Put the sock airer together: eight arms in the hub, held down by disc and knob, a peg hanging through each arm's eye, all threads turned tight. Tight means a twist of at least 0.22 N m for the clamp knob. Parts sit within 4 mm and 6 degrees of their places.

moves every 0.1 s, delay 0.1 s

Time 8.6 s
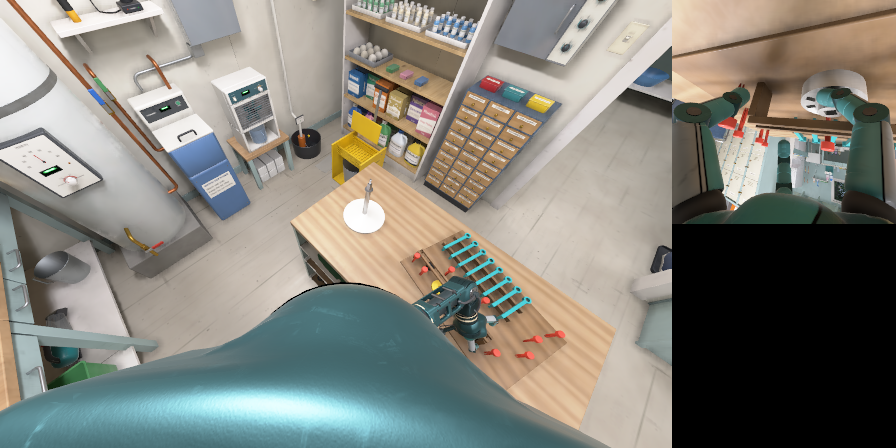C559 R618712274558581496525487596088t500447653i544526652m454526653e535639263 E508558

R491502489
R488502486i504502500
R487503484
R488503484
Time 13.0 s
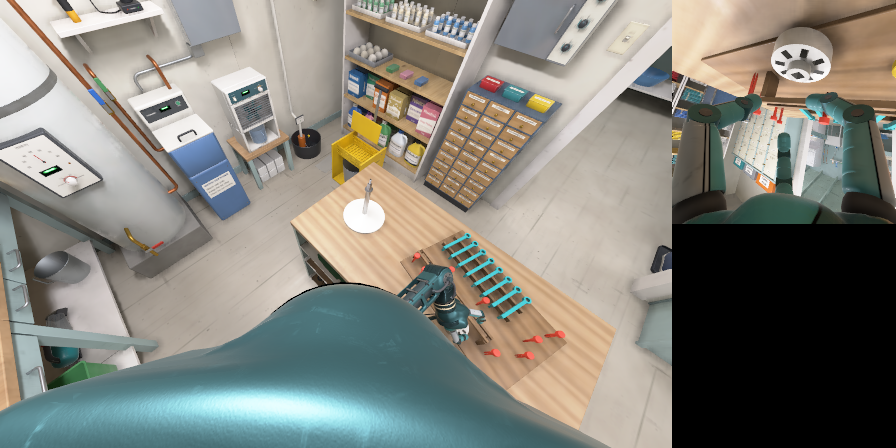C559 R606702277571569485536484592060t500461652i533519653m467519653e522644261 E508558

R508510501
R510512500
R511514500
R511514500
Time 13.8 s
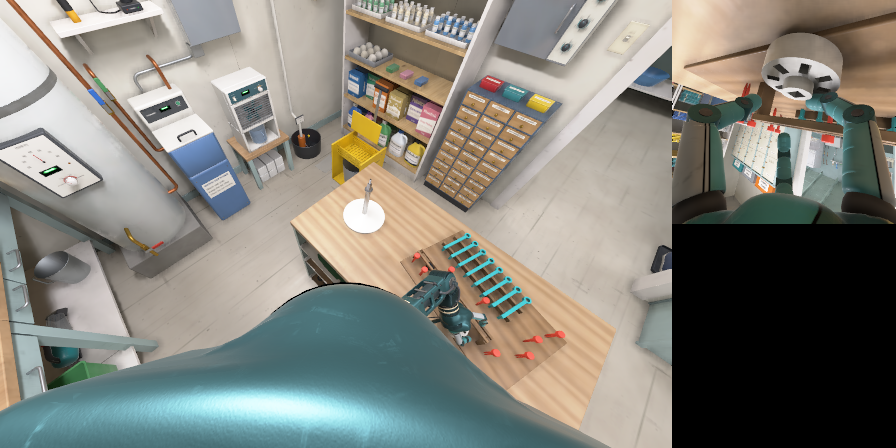C559 R613711276571569485536484592060t500461652i533519653m467519653e530641265 E508558

R491500488
R493499492i500500499
R496497498
R497495502
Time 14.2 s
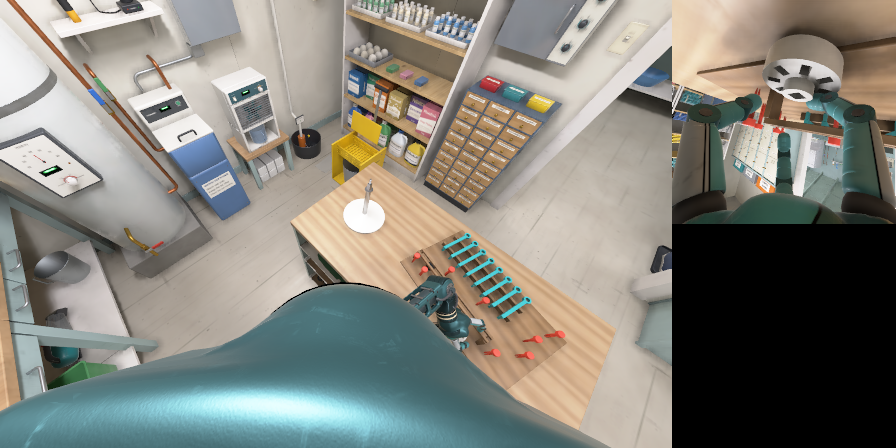C559 R610711272571569485536484592060t500461652i533519652m467519653e526643262 E508558

R493490503
R488485502
R488486500
R492491500
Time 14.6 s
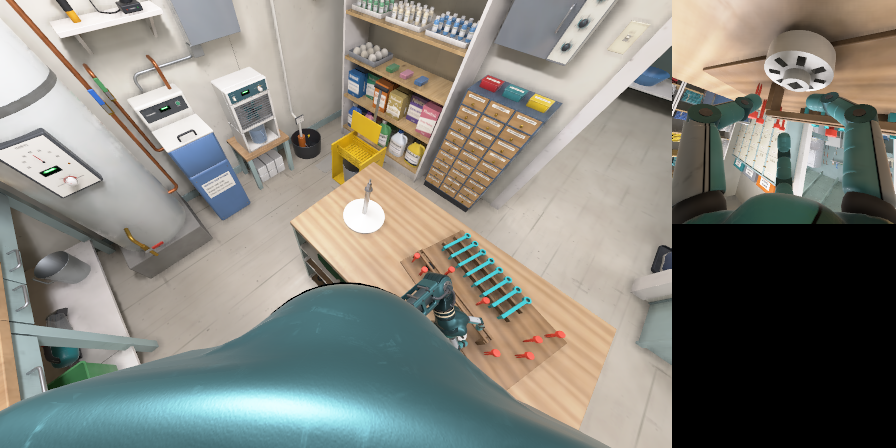C559 R606706272570569485536484592060t500461652i533519652m467519653e522645260 E508558

R497496500
R499499500
hold
R500500500
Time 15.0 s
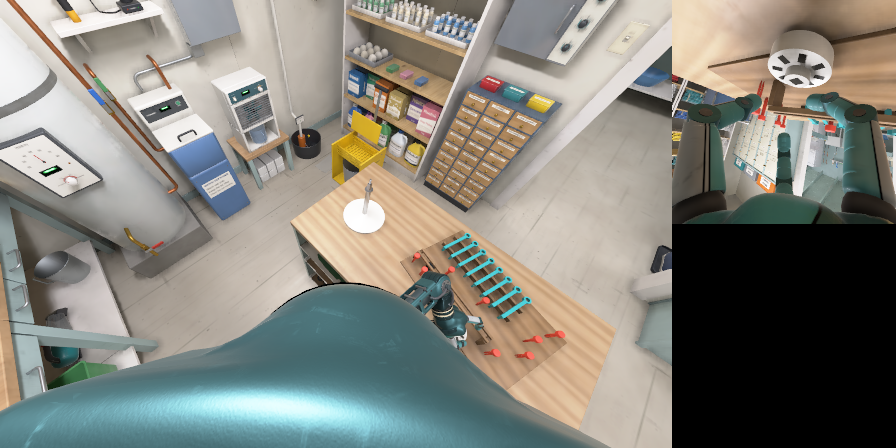C559 R605705272571569485536484592060t500461652i533519652m467519653e520645258 E508558

hold
hold
R498498500t500505500i496498500m505497500
R496495500
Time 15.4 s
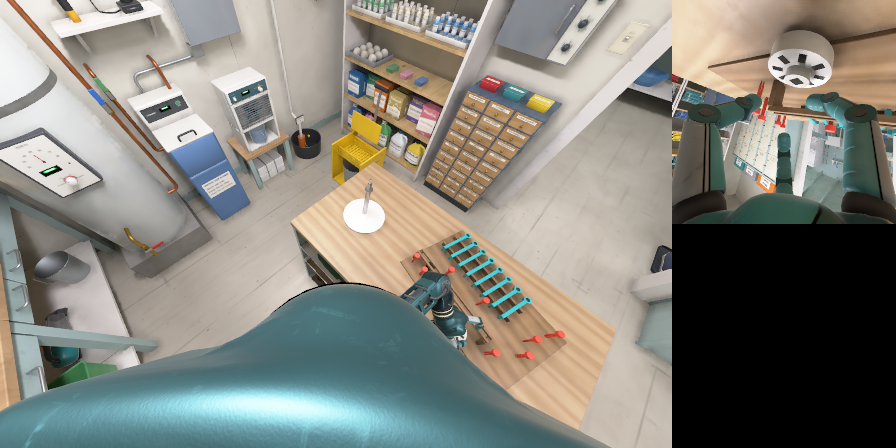C559 R605704273571569485536484592060t500462652i533519652m467519653e520645259 E508558

R492490500t500505500
R490487501499499501500t500504500i496498501m503498500
R495491501494493506500t500504499i496498499m505497498
R502498502489486512500t500511497i487493496m514492495
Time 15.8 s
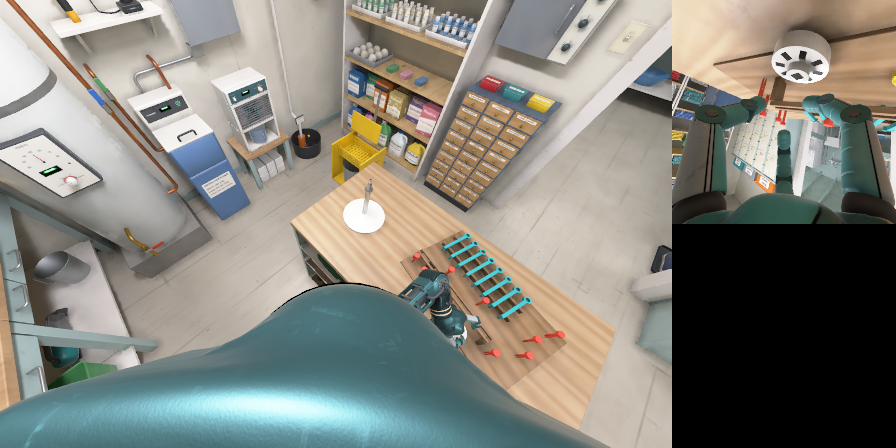C559 R602700273569571485532488594047t500469652i528516652m473516652e517646257 E508558

R507503502484477519500t500502499i498499499m502499499
R507505502481471523500t500497501i502501501m496502502
R506505501482467525500t500494502
R504505501485465525500
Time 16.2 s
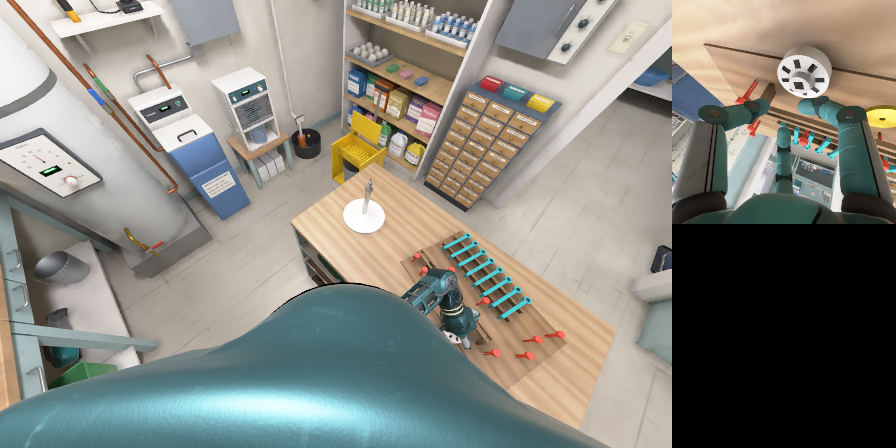C559 R603702274552585488499514599041t500470652i525515651m476514652e520645259 E508558

R503506500488463524500
R502506500490462523500
R502507499493462521500
R502507500496465519500
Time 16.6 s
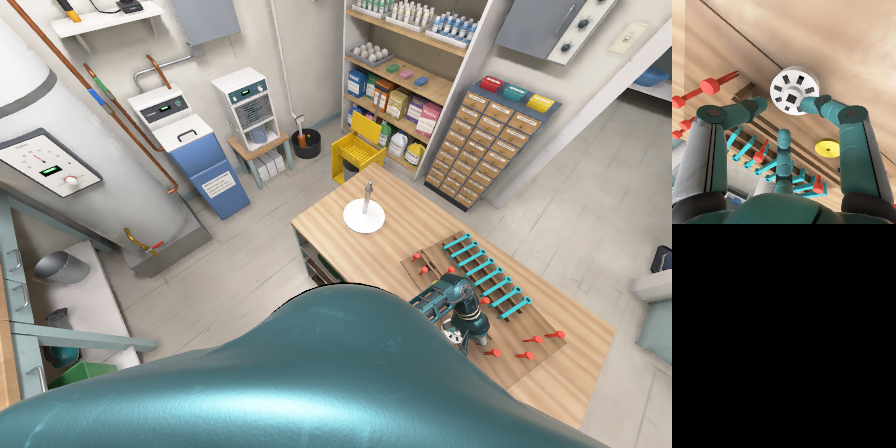C559 R604705274521598494436518575046t500469652i527515652m473516653e524644258 E508558

R502506500498473514500
R501504499499483509500
R500502499500491505500
R499501500
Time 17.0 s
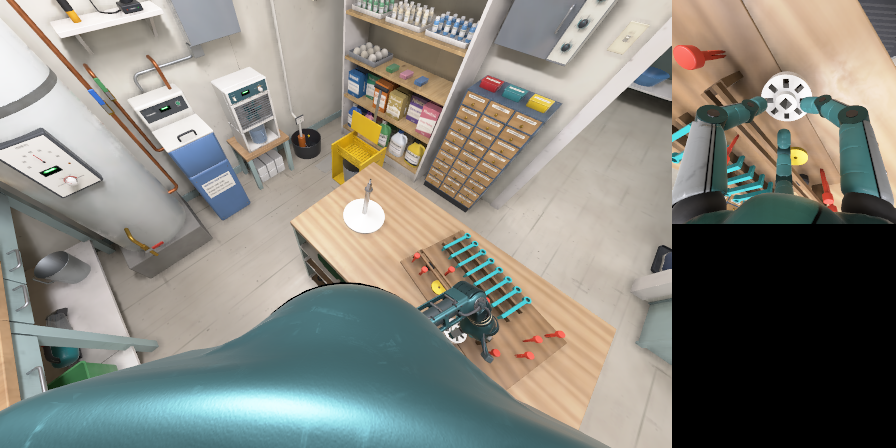C559 R604707274506600496415507553046t500469652i527515652m473516653e527644257 E508558

hold
R499501500500500500500
hold
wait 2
R501505500
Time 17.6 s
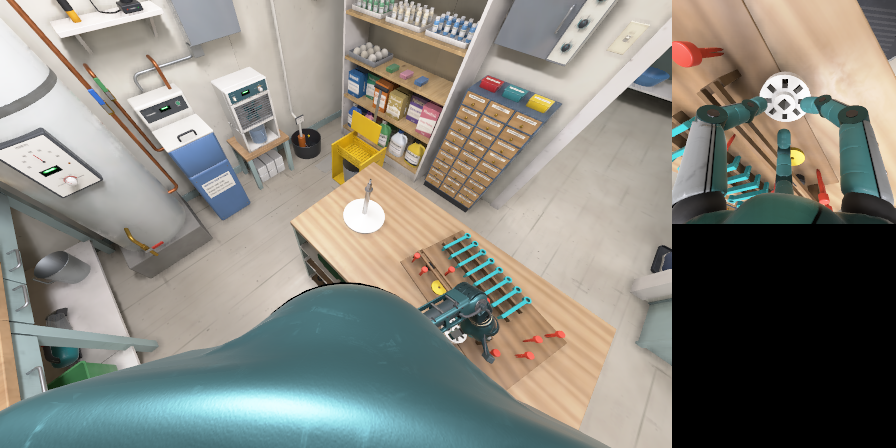C559 R604708274506600496415507552046t500469652i527515652m473516653e526644256 E508558

R501511499
R500516499
R500519500
R500515500
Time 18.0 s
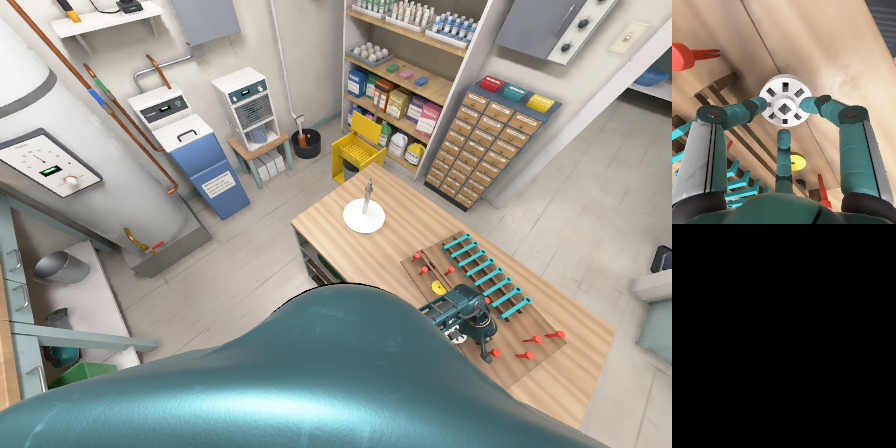C559 R604713274506600496415507552046t500469652i527515652m473516653e528643257 E508558

R500509500
hold
hold
Rt500503500i499499501m502499500
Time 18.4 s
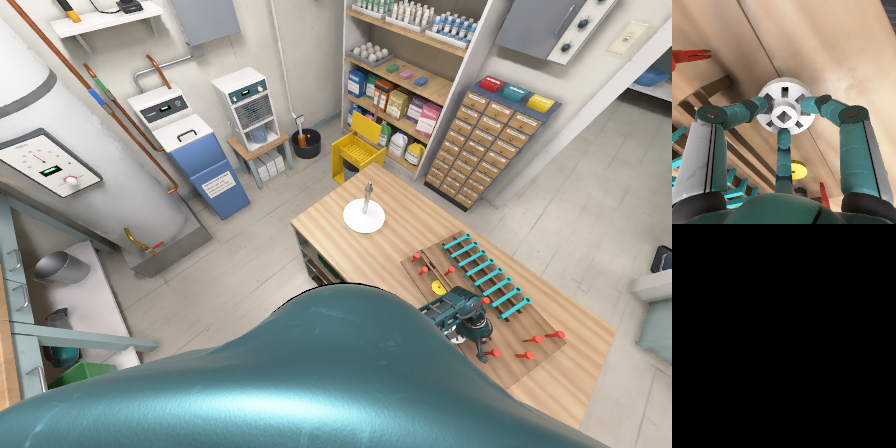C559 R605716274506600497415507552045t500469652i527516652m473515652e529643257 E508558

Rt500505500i497498501m504497500
Rt500505500
Rt500505500i496497500m504497500
R500502500t500505500i495497500m504498500
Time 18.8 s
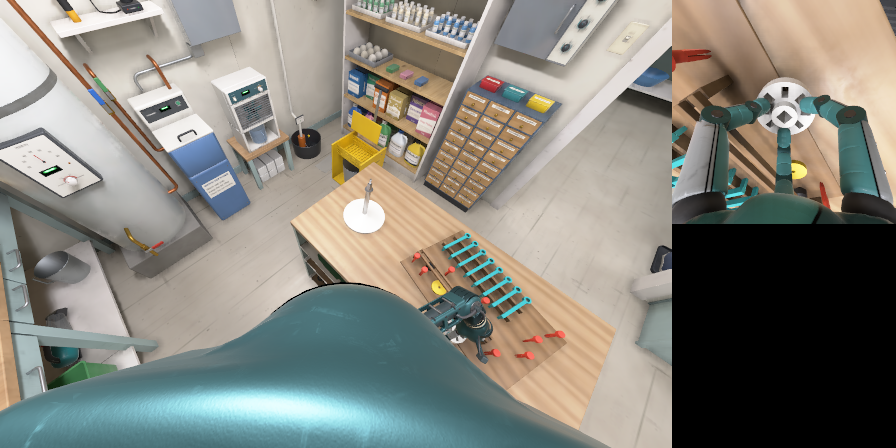C559 R605716274506600496415507552038t500473652i525515653m477513652e529643257 E508558

Rt500505500m504498500
Rt500505500i496498500m504498500
Rt500501500i496498500m501500500
Ri496498500
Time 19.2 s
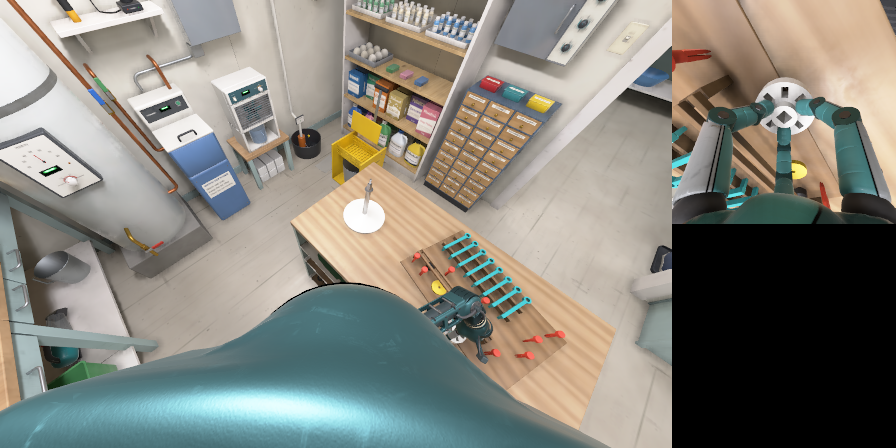C559 R605716274506600497415507552030t500478653i521512652m480512653e529643257 E508558

R499499500t500502499i499500500m502499499
R500495500t500509496i492495496m511494495
R500487500t500516493i484491491m519489490
R499480501t500519491i479488487m523487487
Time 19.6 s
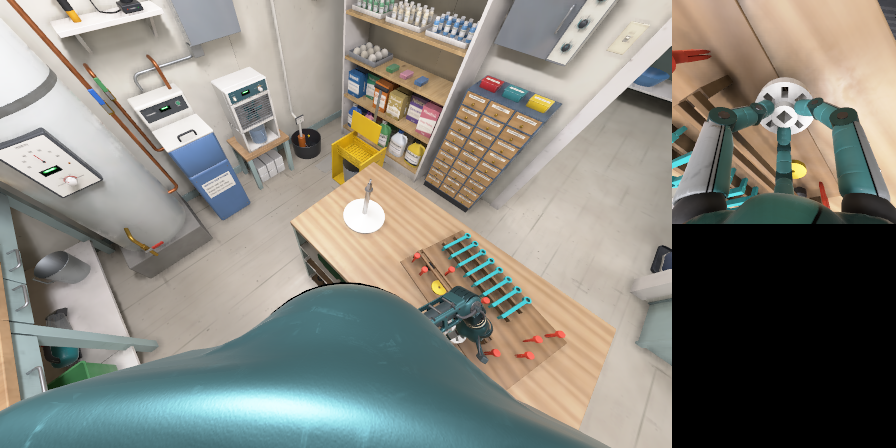C559 R604714274506600497415507552027t500479652i519511652m480511652e528643257 E508558

R491474505500498500500i480488488
R482470511500495500500t500517492
R470467521500491501500
R461466530500486501500
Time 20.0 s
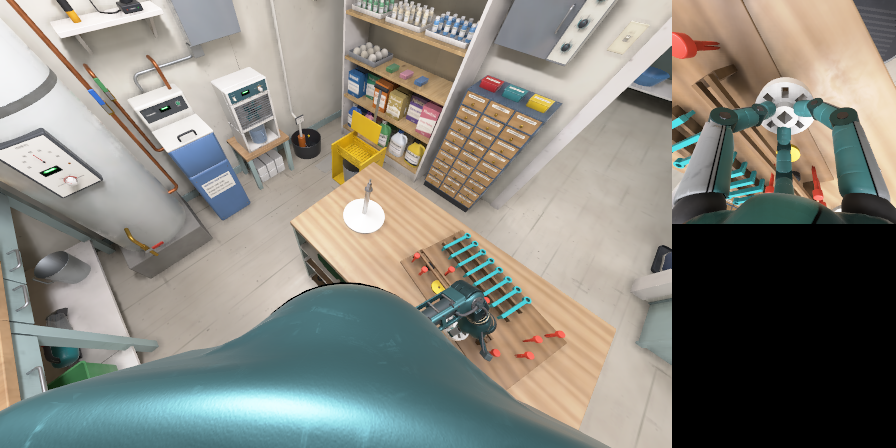C559 R599703277507600497413507548026t500480652i519511652m481511652e521646255 E508558

R458466537500482501500
R458467540500480501500
R459468543500478502500
R461470545500477502500
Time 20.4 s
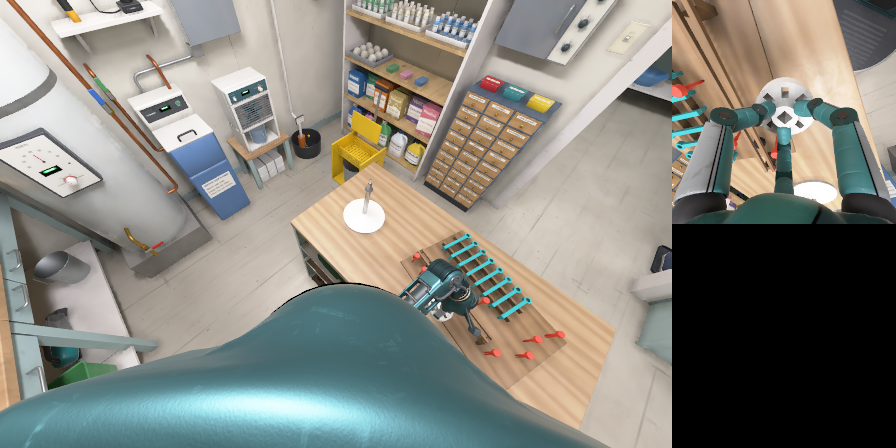C559 R582688293507600498403507523026t500480652i519511652m481511652e512647255 E508558

R463470546500476502500
R463470548500475501500
R464471550501474501500
R466472552501474501500
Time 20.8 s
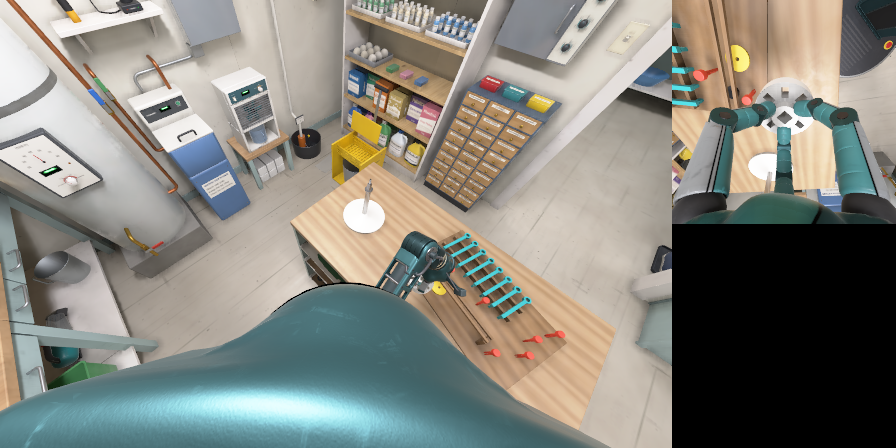C559 R565676312506600500401506488026t500480652i519511652m481511652e511646261 E508558

R467473552500474501500
R468474554500474501500
R469476555501475501500
R470476555501476500500
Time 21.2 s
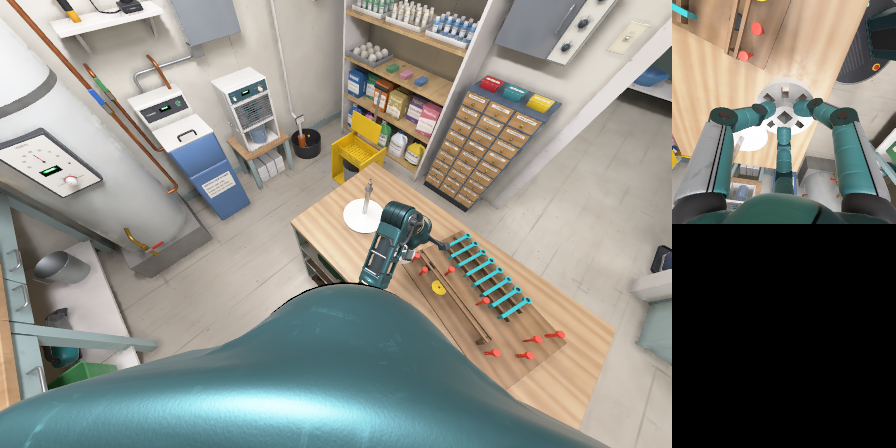C559 R553666332505600502410505456026t500480652i519511652m481511652e512644271 E508558

R471477556501478500500
R473479558501479500500
R475482558501480500500
R477485557502483500500
